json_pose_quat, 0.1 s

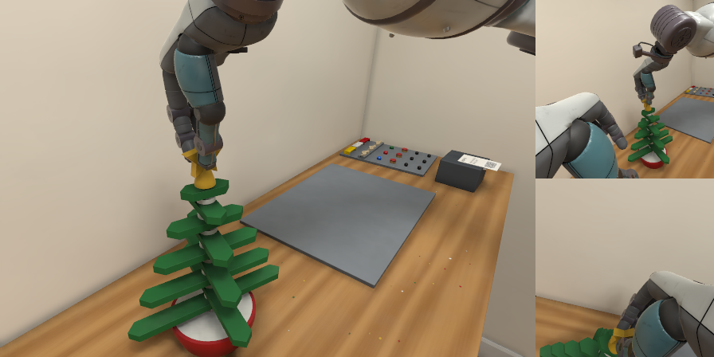R 772 80 292, 2 -1 -100, 98 -20 2, 7, tips 20 45 151, 29 70 152, 6 75 154. L 584 301 324, 6 -48 -87, -91 32 -25, 19, tips 22 -30 153, 23 -85 154, 9 -55 93. Base. Camera 463 260 426, 66 -61 -43, -67 -74 2
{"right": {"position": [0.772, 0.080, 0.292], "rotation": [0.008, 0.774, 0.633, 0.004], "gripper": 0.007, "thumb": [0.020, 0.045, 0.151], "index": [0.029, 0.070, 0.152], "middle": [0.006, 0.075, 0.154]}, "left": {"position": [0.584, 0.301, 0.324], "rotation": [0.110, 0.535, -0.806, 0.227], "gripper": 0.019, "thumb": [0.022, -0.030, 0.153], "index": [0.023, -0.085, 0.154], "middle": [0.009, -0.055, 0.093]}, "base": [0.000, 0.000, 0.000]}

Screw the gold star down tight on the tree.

{"right": {"position": [0.773, 0.081, 0.291], "rotation": [0.008, 0.772, 0.635, 0.005], "gripper": 0.000, "thumb": [0.027, 0.066, 0.143], "index": [0.029, 0.059, 0.148], "middle": [0.007, 0.067, 0.151]}, "left": {"position": [0.585, 0.302, 0.323], "rotation": [0.111, 0.535, -0.806, 0.227]}}
